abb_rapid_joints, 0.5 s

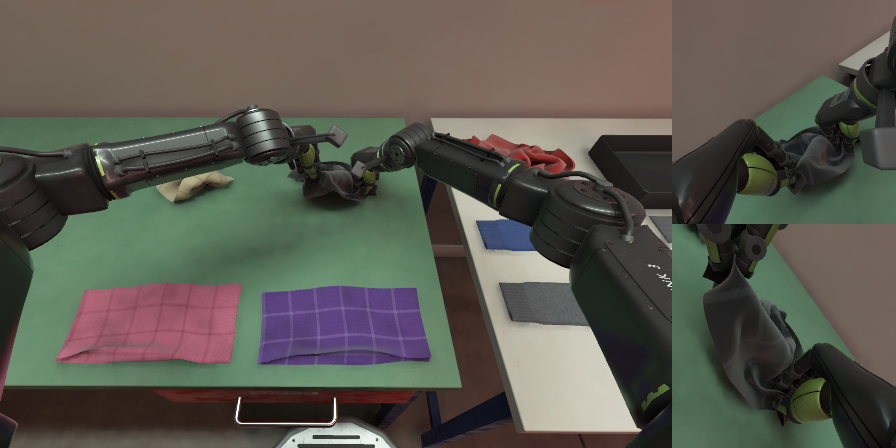R joints 72 16 -88 53 73 -39 8, 659 -62 837, 1 1 -100, 84 54 2, 0, tips 15 38 125, 22 52 126, 3 50 126, -13 47 122, -28 49 109. L joints 80 29 -90 92 42 -58 74, 603 49 947, 13 -18 -98, -99 7 -14, 0, tips 15 -39 126, 22 -51 126, 4 -50 126, -13 -47 121, -28 -49 109. Torso joints 440. Base. Head 0 52. Camera 100 1 1403, 62 0 -79, 0 -100 0
T_ROB_R: MoveAbsJ [71.7,16.5,-88.1,52.6,73.2,-38.8,7.5], vmax, fine, tool0;
T_ROB_R: g_MoveTo 0.0;
T_ROB_R: Set_thumb [15.1,38.0,124.9];
T_ROB_R: Set_index [22.1,52.0,126.0];
T_ROB_R: Set_middle [3.3,49.5,126.0];
T_ROB_R: Set_ring [-12.9,46.9,121.9];
T_ROB_R: Set_little [-28.0,48.6,109.3];
T_ROB_L: MoveAbsJ [79.7,29.1,-89.7,91.6,41.6,-57.7,74.4], vmax, fine, tool0;
T_ROB_L: g_MoveTo 0.0;
T_ROB_L: Set_thumb [14.6,-38.9,125.6];
T_ROB_L: Set_index [21.9,-51.3,126.0];
T_ROB_L: Set_middle [3.9,-49.5,125.6];
T_ROB_L: Set_ring [-13.0,-47.4,121.2];
T_ROB_L: Set_little [-27.6,-48.8,109.2];
Set_torso [440.4];
Set_base [0.0,0.0,0.0];
Set_head [0.2,51.6];

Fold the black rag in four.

T_ROB_R: MoveAbsJ [76.7,23.0,-90.7,67.6,63.8,-43.6,28.4], vmax, fine, tool0;
T_ROB_R: Set_thumb [16.1,54.9,119.2];
T_ROB_R: Set_index [20.5,42.0,122.1];
T_ROB_R: Set_middle [3.9,43.4,123.2];
T_ROB_R: Set_ring [-12.8,47.4,121.5];
T_ROB_R: Set_little [-27.9,48.6,109.3];
T_ROB_L: MoveAbsJ [80.1,29.4,-89.8,92.0,41.9,-58.2,74.1], vmax, fine, tool0;
T_ROB_L: Set_thumb [17.0,-58.4,118.8];
T_ROB_L: Set_index [20.0,-39.4,121.7];
T_ROB_L: Set_middle [4.3,-46.1,123.7];
T_ROB_L: Set_ring [-13.0,-47.2,121.1];
T_ROB_L: Set_little [-27.5,-48.7,109.3];
